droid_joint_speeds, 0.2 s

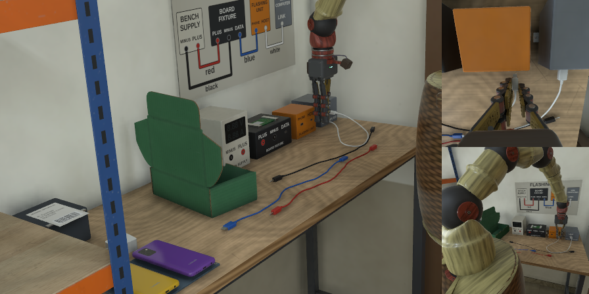R joints 4 51 26 64 1 39 -29, 730 -46 59, 0 1 -100, 40 -92 -1, 12. Torso joints 375. Camera -880 1121 617, 85 -43 -31, -47 -88 -7

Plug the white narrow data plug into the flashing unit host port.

[-0.03, 0.06, -0.03, -0.06, -0.07, 0.05, 0.05, 1.00, 0.000]
